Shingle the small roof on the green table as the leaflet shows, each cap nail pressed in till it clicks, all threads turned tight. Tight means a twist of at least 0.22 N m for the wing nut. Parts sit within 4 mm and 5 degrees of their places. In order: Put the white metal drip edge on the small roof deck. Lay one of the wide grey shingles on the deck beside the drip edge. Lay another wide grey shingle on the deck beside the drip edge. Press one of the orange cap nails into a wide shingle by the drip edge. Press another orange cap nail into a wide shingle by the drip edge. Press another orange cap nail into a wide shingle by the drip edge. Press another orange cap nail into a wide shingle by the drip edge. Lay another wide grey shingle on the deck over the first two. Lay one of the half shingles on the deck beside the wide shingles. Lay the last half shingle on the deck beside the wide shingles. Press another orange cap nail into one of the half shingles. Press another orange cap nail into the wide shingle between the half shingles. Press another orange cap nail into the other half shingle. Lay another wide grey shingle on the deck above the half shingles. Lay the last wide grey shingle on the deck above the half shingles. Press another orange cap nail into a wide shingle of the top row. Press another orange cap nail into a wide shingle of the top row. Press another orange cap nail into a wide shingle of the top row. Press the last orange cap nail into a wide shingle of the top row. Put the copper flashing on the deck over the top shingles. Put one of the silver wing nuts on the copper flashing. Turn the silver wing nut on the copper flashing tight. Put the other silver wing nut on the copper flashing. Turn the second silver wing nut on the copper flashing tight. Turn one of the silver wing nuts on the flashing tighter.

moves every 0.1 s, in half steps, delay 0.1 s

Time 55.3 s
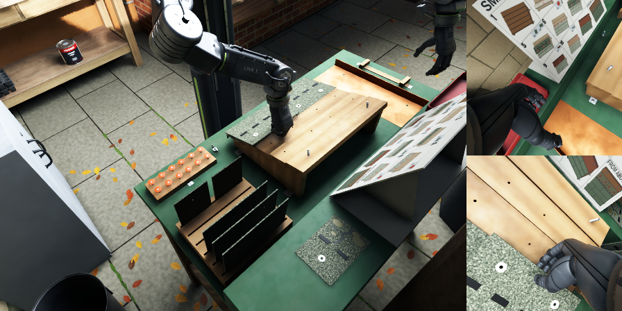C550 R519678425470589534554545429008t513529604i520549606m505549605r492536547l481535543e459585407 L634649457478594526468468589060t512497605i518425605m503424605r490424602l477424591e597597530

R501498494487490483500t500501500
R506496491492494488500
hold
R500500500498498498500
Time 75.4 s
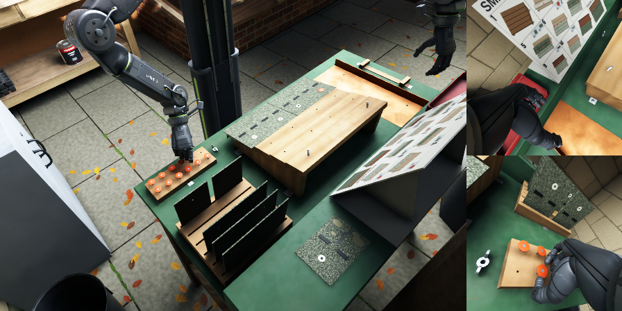C550 R448695413500600500519500402016t515520591i514559592m505536563r492534556l482533550e407587423 L634649457478594526468468589060t512497605i518425605m503424605r490424602l477424591e597597529

Rt500503500i500497500
Rt500505500i500495500
hold
Ri501495500
Ri500499500
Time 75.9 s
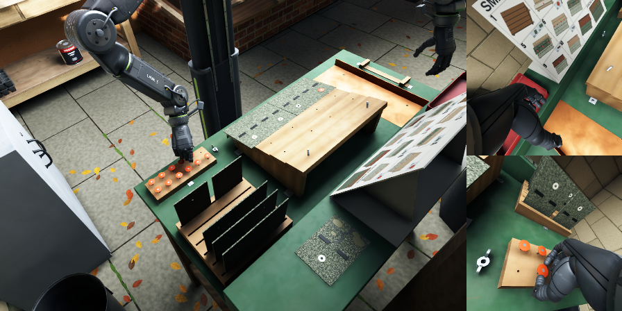C550 R448695413500600500519500402009t515524591i515555592m505536563r492534556l482533550e407587423 L634649457478594526468468589060t512497605i518425605m503424605r490424602l477424591e597597529

Rt500499499i501498499m500500499r500500499l501500499
Rt500501498i500497498m500500497r500500497l501500498
R498492502
R500480502t500504499i500496499m500500497l500500498
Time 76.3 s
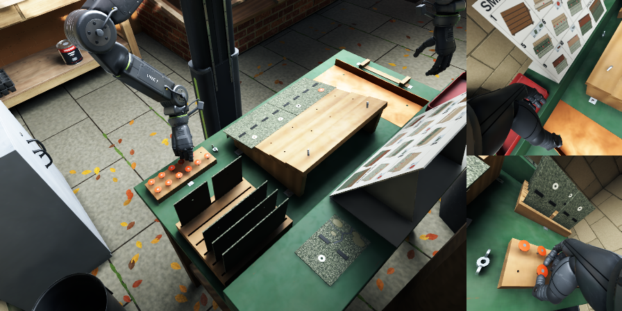C550 R448695413500600500519500402009t514523590i515553591m505537561r492534554l482533549e407587423 L634649457478594526468468589060t512497605i518425605m503424605r490424602l477424591e597597529

R502460502m500500497r500500498l500500498
R509442506r500500498l500500498
R529428517500496500500m500500497r500500498l500500498
R553426528498490500500t501504498i501496499r500500498l500500498
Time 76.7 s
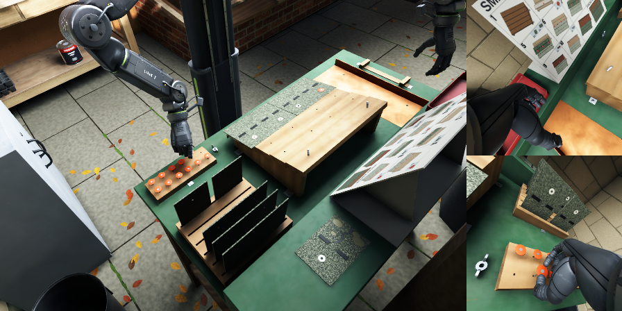C550 R449688414499600500519500402008t514524591i515553591m505537558r492534552l482533547e403582423 L634649457478594526468468589060t512497605i518425605m503424605r490424602l477424591e597597529

R579438540496480499500e511494488
R594454546494470499500
R604472550494460499500m500501499r500501499l500501499
R605482552494456499500
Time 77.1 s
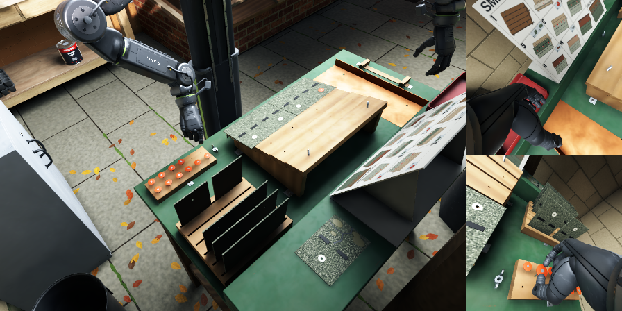C550 R464678421500600497534497406008t515524590i515553592m505537556r492534550l482533545e406583421 L634649457478594526468468589060t512497605i518425605m503424605r490424602l477424591e597597529

R607486553492454498500
R605486554492454498500
R605486554492452498500e562542481
R607486555494452499500e568538478
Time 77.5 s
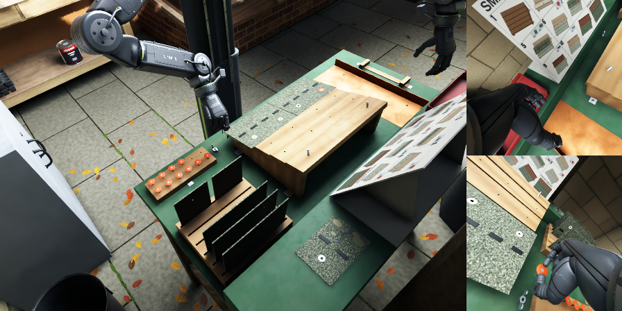C550 R482675430502600493558493419008t515525590i515552592m505538555r492535549l482534545e415590419 L634649457478594526468468589060t512497605i518425605m503424605r490424602l477424591e597597529

R607486553492454498500e574538480
R607488553492454498500e578536483
R605488552492454498500e581534485
R605488554494452499500e583528486
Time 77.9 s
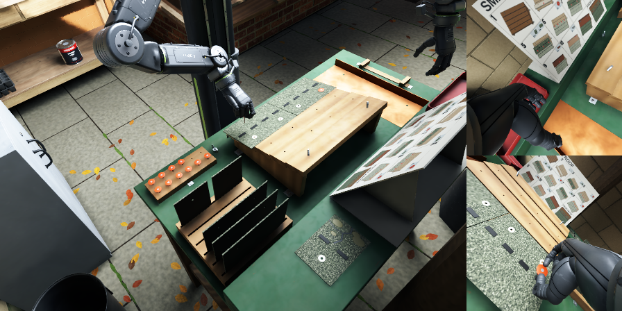C550 R501673438505599489577490438008t515525590i515552592m505538555r492535549l482534545e428597415 L634649457478594526468468589060t512497605i518425605m503424605r490424602l477424591e597597529

R605486554494452501500e587524487
R605486554492452498500e593518488
R605486552492454498500e596512491
R603488552492454498500e597506495
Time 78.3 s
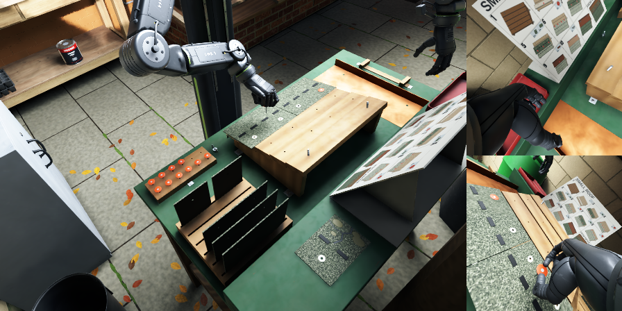C550 R517672446507599487590488459008t515525590i515552592m505538555r492535549l482534545e443600414 L634649457478594526468468589060t512497605i518425605m503424605r490424602l477424591e597597530

R602492549494458499500e597504499
R596500546494462499500e593504505
R580512536496474499500
R562522524498484500500
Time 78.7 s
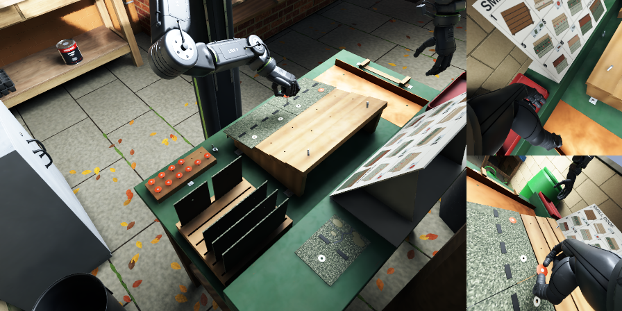C550 R534671454511598485597486482008t515525590i515552592m505538555r492535549l482534545e459602414 L634649457478594526468468589060t512497605i518425605m503424605r490424602l477424591e597597530

R536524514
R517518506
R504510501
R500504500
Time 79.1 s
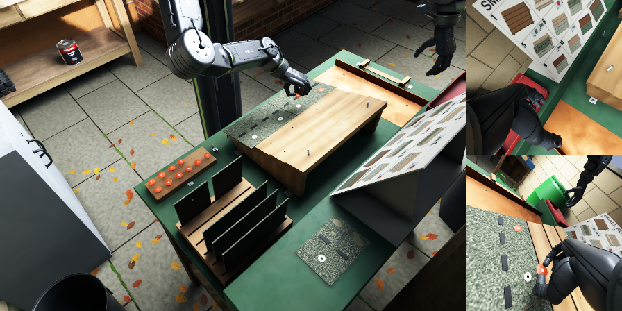C550 R541675456512598485598486487008t515525590i515552592m505538555r492535549l482534545e464604416 L634649457478594526468468589060t512497605i518425605m503424605r490424602l477424591e597597530

hold
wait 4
R496498501
hold
hold
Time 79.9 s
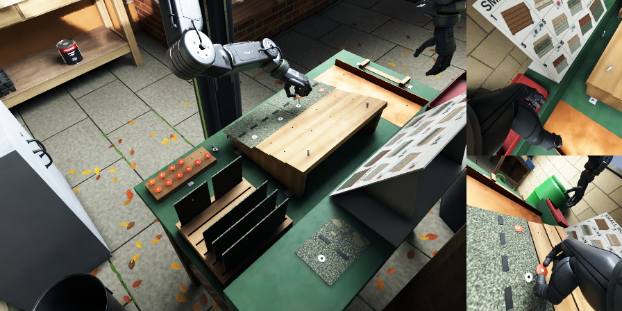C550 R541675456512598485598486487008t515525590i515552592m505538555r492535549l482534545e464604416 L634649457478594526468468589060t512497605i518425605m503424605r490424602l477424591e597597530

hold
R498500500500498498500
R496502499507498495500
R496504501512496492500
R496506501517496489500
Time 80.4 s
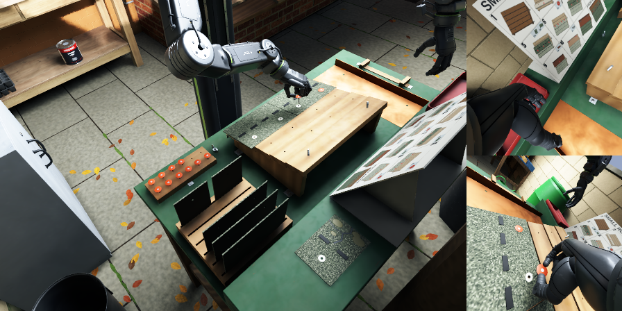C550 R541676456514598488598485488008t515525590i515552592m505538555r492535549l482534545e462604416 L634649457478594526468468589060t512497605i518425605m503424605r490424602l477424591e597597530

R496508501517496489500
R496510499514496493500
R496512499
R498512498
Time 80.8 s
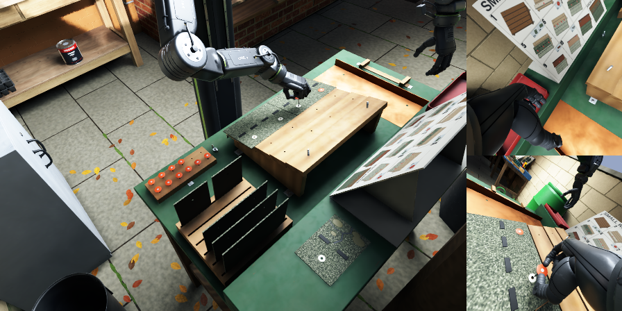C550 R541677456518598497598481488008t515525590i515552592m505538555r492535549l482534545e458605416 L634649457478594526468468589060t512497605i518425605m503424605r490424602l477424591e597597530

R500510500
R500510500
R500508500
R498508500e508500500
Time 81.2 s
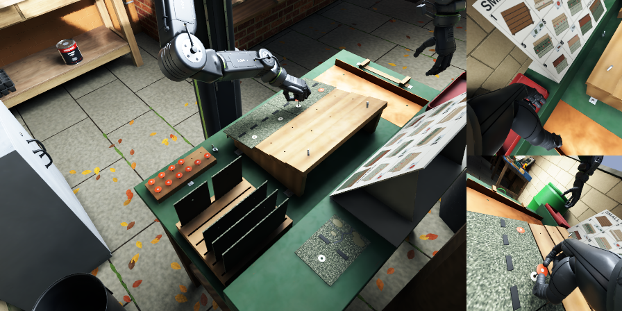C550 R541679456518598497598481489008t515525590i515552592m505538555r492535549l482534545e458606417 L634649457478594526468468589060t512497605i518425605m503424605r490424602l477424591e597597530

R498506500
hold
hold
hold
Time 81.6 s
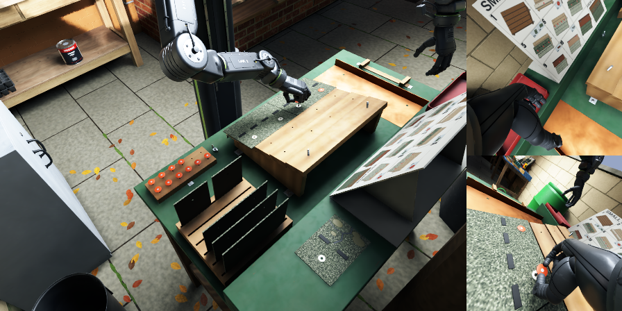C550 R541680456519598497598481489008t515525590i515552592m505538555r492535549l482534545e459605417 L634649457478594526468468589060t512497605i518425605m503424605r490424602l477424591e597597530

R500508500493502503500t500505499i501494498
R502516500488502506500t500510496i501490495
R502526498484504509500t501514494i502486492m500500499r499501499
R502530498484504509500l500501499
R503530497486504507500m500500498r500501498
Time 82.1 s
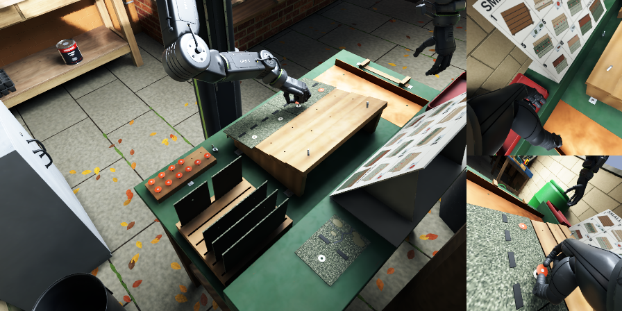C550 R541682456516598491598483488007t514525590i518552591m505538555r492535549l482534545e462607418 L634649457478594526468468589060t512497605i518425605m503424605r490424602l477424591e597597529

R500532498t502512495i498488494
R500530498t504508498i496492497
Rt504504500i496496499m500500501r500500501l500499501
Rt503502500i498498500m500499503r500499502l501499502
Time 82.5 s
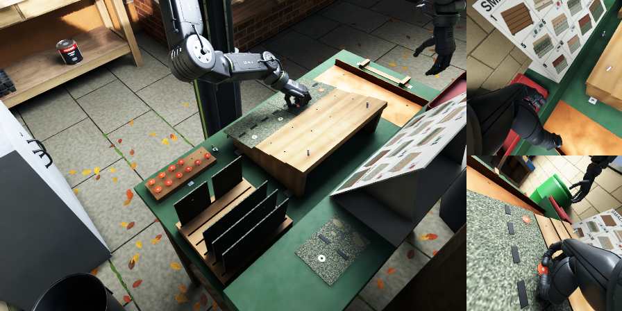C550 R542685456514598486598485488004t511527589i517550590m505538553r492536547l482535544e464609420 L634649457478594526468468589060t512497605i518425605m503424605r490424602l477424591e597597529

hold
Rt503502500m500499503r500499503l501499502
hold
hold
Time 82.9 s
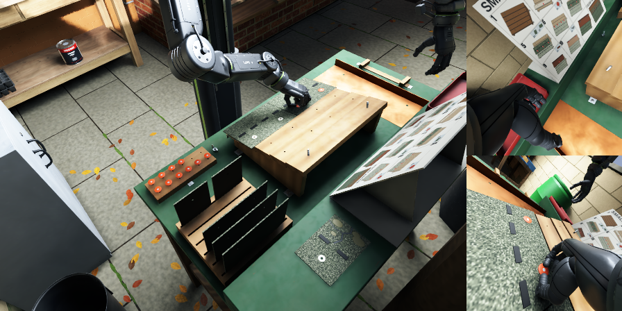C550 R541685456514598486598485488004t512527589i516550589m505536557r492535551l483533546e464609420 L634649457478594526468468589060t512497605i518425605m503424605r490424602l477424591e597597529

R499506496m500500501l500500501
R498500498t503499501i499501501m500500502r500500501l500500501
R498498498t502494502i498508502m500500504r500499502l500500501
R498496500t501492502i498512502m500500504r500499504l500500501
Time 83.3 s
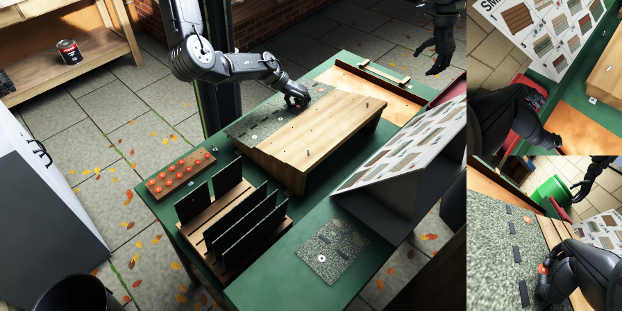C550 R542685456513598486598485488005t513526589i516550590m505536559r492534552l482533547e464609420 L634649457478594526468468589060t512497605i518425605m503424605r490424602l477424591e597597529

Rt501490502i498514502m500500502r500499503l500500501
R498494500t500489503i497514502m500500502l500500501
R498490502t500491501i498511501l500500501
R496484501t500494500l500500501
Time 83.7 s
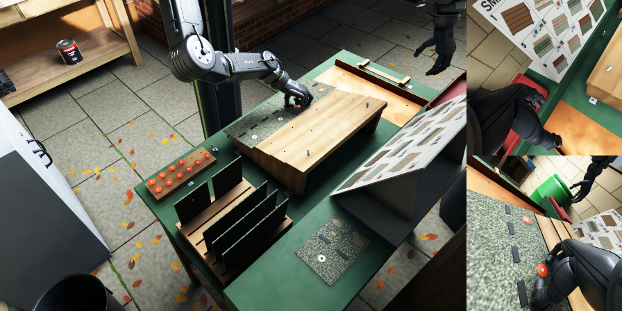C550 R541685455513598486598485488023t514515592i513565592m505536562r492533555l482533548e463608419 L634649457478594526468468589060t512497605i518425605m503424605r490424602l477424591e598597530

R484472500500504500500t500498499i500501500l500500501e494484488
R467462493500512500500t500503500i500497500l500499501
R439466480504522501500t500505500i501495500
R413476466506532501500i501495500
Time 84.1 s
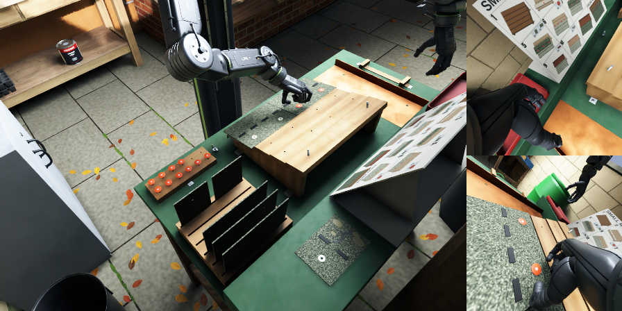C550 R535679454512598486597486480022t514516591i513564592m505536563r492533555l482533550e460606417 L634649457478594526468468589060t512497605i518425605m503424605r490424602l477424591e597597530

R394490452506540501500i501495500e406488489
R385498446506544501500e401484492
R380502442508548502500e400480498
R380504442508548502500t500502500e399476502
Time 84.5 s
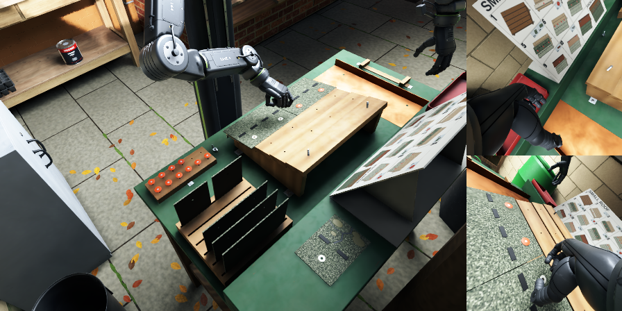C550 R519678446508599488590488459018t514517591i514560592m505536563r492533555l482532550e443603416 L634649457478594526468468589060t512497605i518425605m503424605r490424602l477424591e597597530

R380504442508548500500e400470506
R380504442506548501500t500499499i500498499e406466508
R380502442506548501500t500502498i500494498m500500498r500501499l500501499e410460510
R380502442506548501500t500501500i499500500m500501500r500501500l501500500e415456512
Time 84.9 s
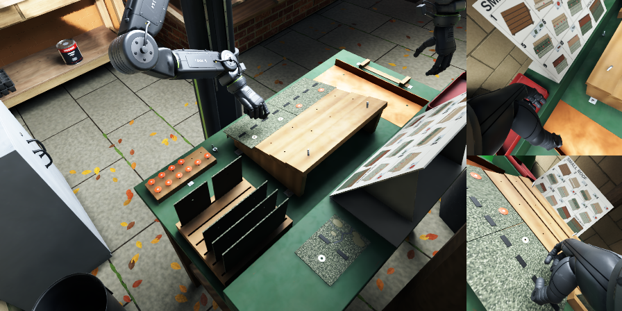C550 R499679436505599491575490435016t514518590i514558591m505536562r492533555l482533550e426598417 L634649457478594526468468589060t512497605i518425605m503424605r490424602l477424591e597597529

R380502442506548501500l500500501e421452513
R380504442508548502500i499503501m500500501
R380504442508548502500i500501500
R380502442508546502500
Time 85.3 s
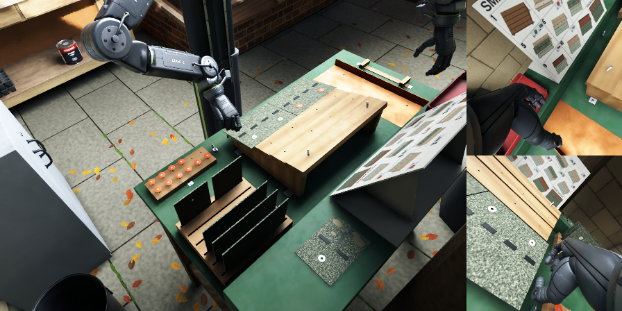C550 R478679426502600494554494416015t514520591i514559592m505537562r492534555l482533550e413589419 L634649457478594526468468589060t512497605i518425605m503424605r490424602l477424591e597597529

R382502443506546501500
R382502443506546501500
R384510443506542501500
R385520446506536501500
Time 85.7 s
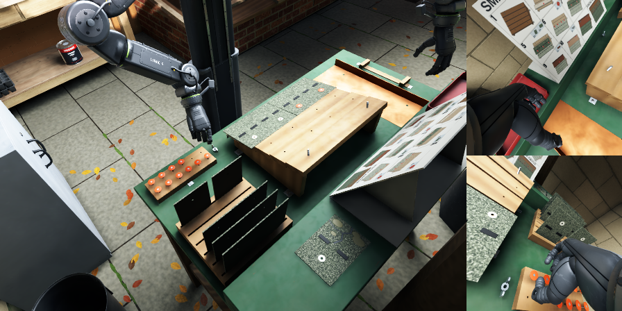C550 R458680416501600498530498405015t514520591i514559591m505536562r492534555l482533550e403580423 L634649457478594526468468589060t512497605i518425605m503424605r490424602l477424591e597597529

R396534450504524501500
R411544458
R439542472500506500500
R462534485
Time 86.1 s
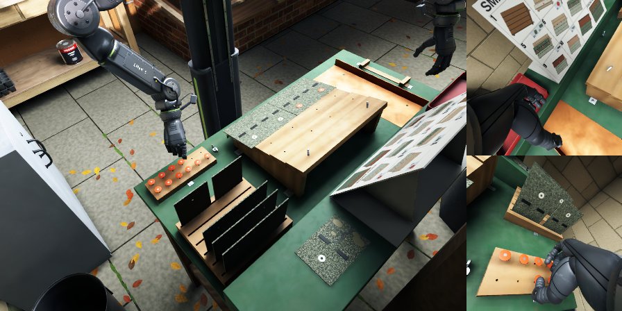C550 R443687408501600500519500402015t514520591i514559591m505536562r492534555l482533550e401578425 L634649457478594526468468589060t512497605i518425605m503424605r490424602l477424591e597597529

R485520495
R494508501500500502500
hold
hold
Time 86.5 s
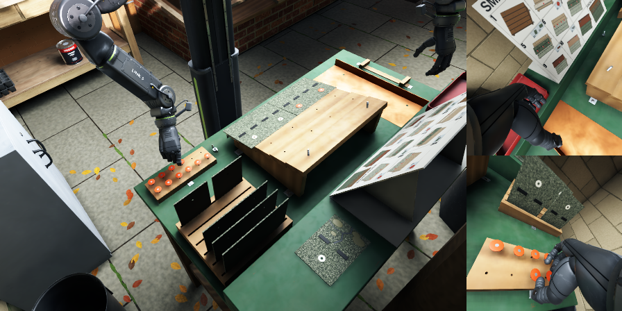C550 R441689407500600500519500402015t514520591i514559591m505536562r492534555l482533550e401579425 L634649457478594526468468589060t512497605i518425605m503424605r490424602l477424591e597597529

hold
hold
hold
R502500502
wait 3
R500504502
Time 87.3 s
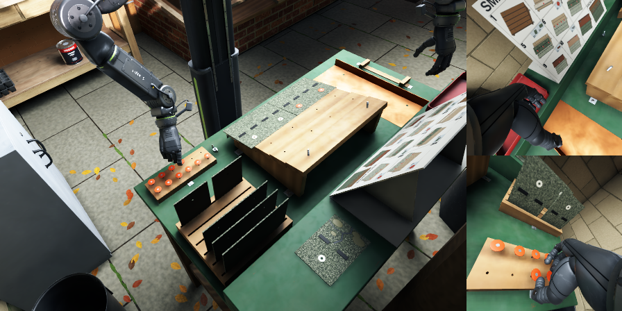C550 R441690407500600500519500402015t514520591i514559591m505536562r492534555l482533550e401580425 L634649457478594526468468589060t512497605i518425605m503424605r490424602l477424591e597597529

R500510502
R500518502e516516491
R500524502
R500524502
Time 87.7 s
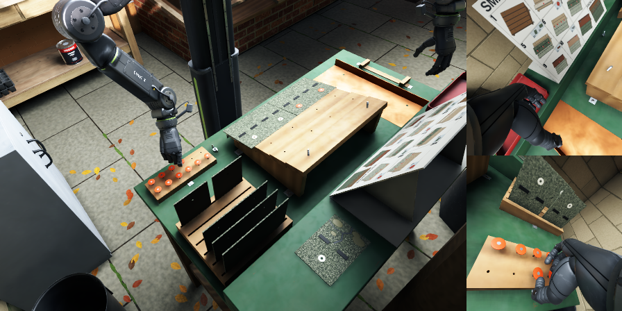C550 R441692407500600500519500402015t514520591i514559591m505536562r492534555l482533550e403582424 L634649457478594526468468589060t512497605i518425605m503424605r490424602l477424591e597597529

R499520504
R499512504
hold
hold
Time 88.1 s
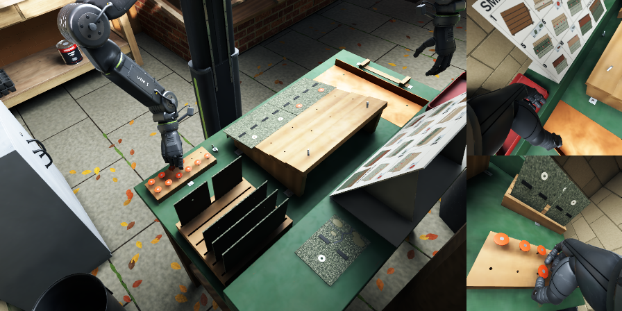C550 R441695407500600500519500402015t514520591i514559591m505536562r492534555l482533550e405584423 L634649457478594526468468589060t512497605i518425605m503424605r490424602l477424591e597597529

Rt501503500i500497500
Rt501505499i501495500
hold
Rt500503500i500495500
Rt500499500i500499500
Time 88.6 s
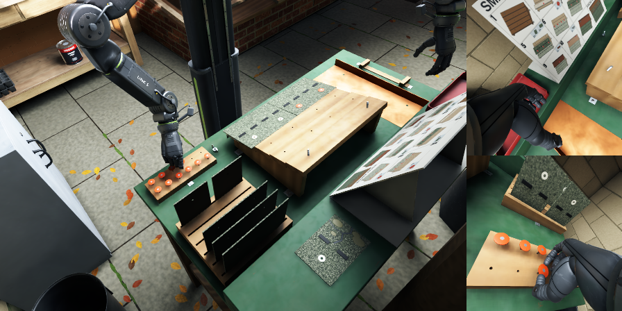C550 R441695407500600500519500402009t514524590i515555592m505536562r492534555l482533550e405584423 L634649457478594526468468589060t512497605i518425605m503424605r490424602l477424591e597597529

Rt500500499i500498499m500500499l501500499
R500498502t500501498i501497498m500500497r500500497l501500498
R500492502t500504499i500496499
R500482502m500500497l501500498
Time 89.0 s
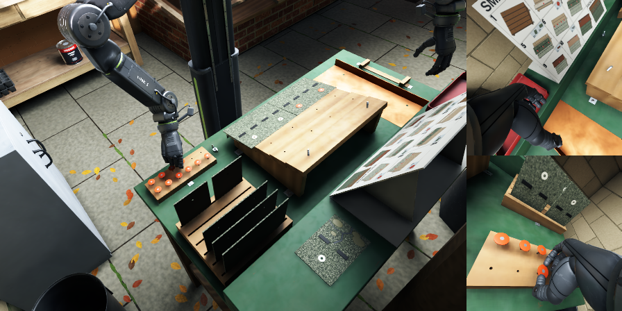C550 R441694407500600500519500402009t514524590i515553591m505536560r492534553l483533549e404584423 L634649457478594526468468589060t512497605i518425605m503424605r490424602l477424591e597597529

R502462502m500500497r499500498l500500498
R507442506i501496499r499500498l500500498
R528428514498496500500t501504499m500500497r500500498l500500498
R552424524498492500500r500501498
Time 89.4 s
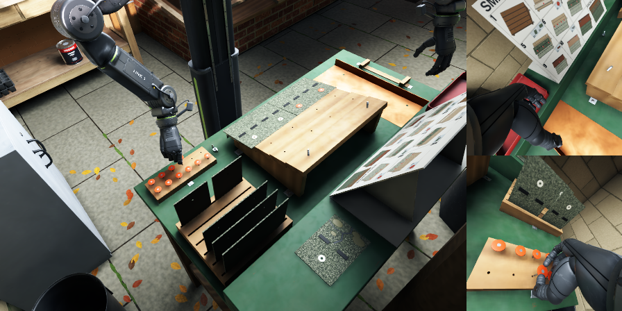C550 R442687408500600500519500402008t514524591i515553592m505536557r492534551l482533547e401578424 L634649457478594526468468589060t512497605i518425605m503424605r490424602l477424591e597597529

R576436536496482499500
R591452541494472499500
R603468546492462498500i500496498m500501499r500501499l500501499
R606478548492458498500
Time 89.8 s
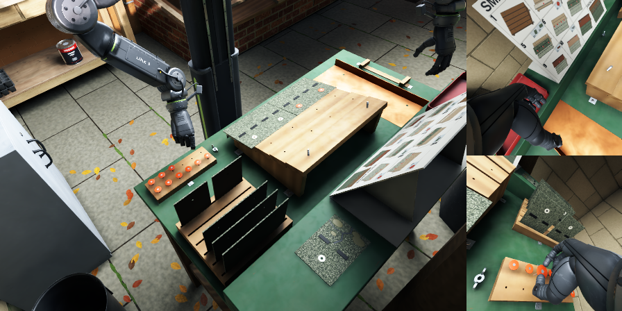C550 R459677415500600496536496407008t515524591i515553592m505537555r492535549l482533545e401577424 L634649457478594526468468589060t512497605i518425605m503424605r490424602l477424591e597597529

R607482551492456498500
R607484551493454496500e542538479
R606486550493454496500e548538476
R606486548493454496500
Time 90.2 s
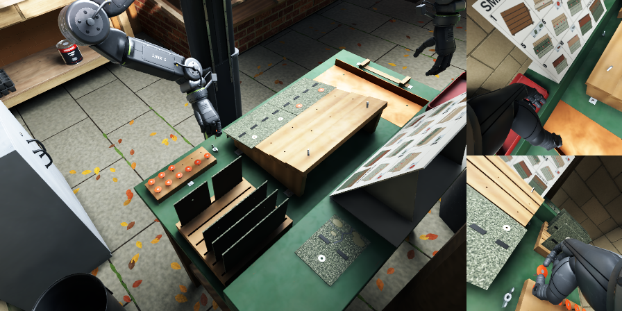C550 R475675422503600493556493418009t515524591i515552592m505537555r492536549l482534545e408584421 L634649457478594526468468589060t512497605i518425605m503424605r490424602l477424591e597597529

R606486548492454498500
R606484548492454498500
R606484550492454498500
R606484550490456498500
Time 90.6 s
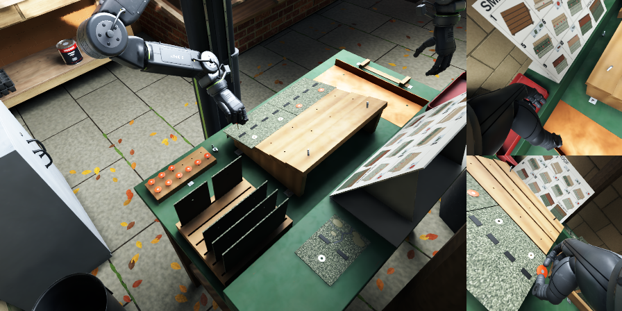C550 R493673430506599489576489436009t515524591i515552592m505537555r492536549l482534545e417590417 L634649457478594526468468589060t512497605i518425605m503424605r490424602l477424591e597597529

R606484550490456498500e579532479
R606486548492456498500e583526478
R603492546495458497500e586522480
R596500540495464497500
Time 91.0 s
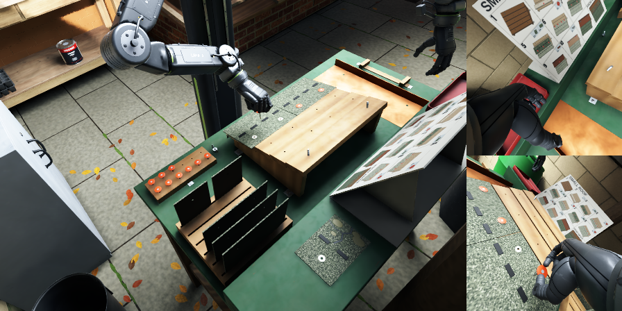C550 R513671438510599486591485461009t515524591i515552592m505537555r492536549l482534545e431596414 L634649457478594526468468589060t512497605i518425605m503424605r490424602l477424591e597597529

R579512532497474497500
R559522521496486499500
R536524512498494500500
R517518506
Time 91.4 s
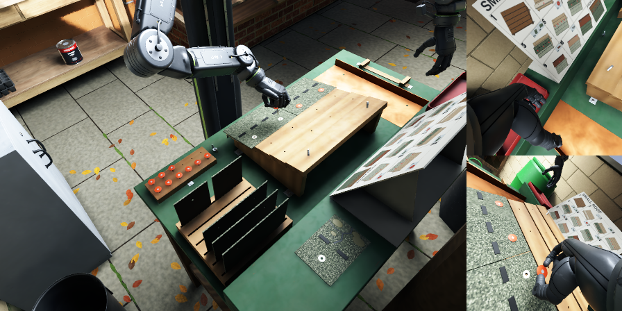C550 R523674442512598485594484469009t515524591i515552592m505537555r492536549l482534545e441600414 L634649457478594526468468589060t512497605i518425605m503424605r490424602l477424591e597597530

R505510503
hold
hold
hold
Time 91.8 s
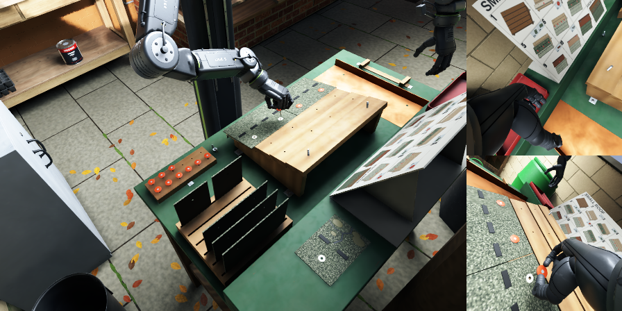C550 R524675442512598485594484469009t515524591i515552592m505537555r492536549l482534545e442601414 L634649457478594526468468589060t512497605i518425605m503424605r490424602l477424591e597597530

Rt500505498i501496499l500501499
hold
R496500501
hold
hold
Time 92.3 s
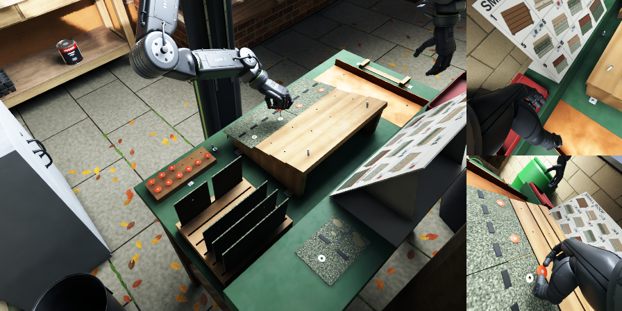C550 R523675442512598485594484469009t515524591i515553592m505537555r492536549l482535544e442601414 L634649457478594526468468589060t512497605i518425605m503424605r490424602l477424591e597597530

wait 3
R500502502500498500500
R500506502
R500510502
R500512502
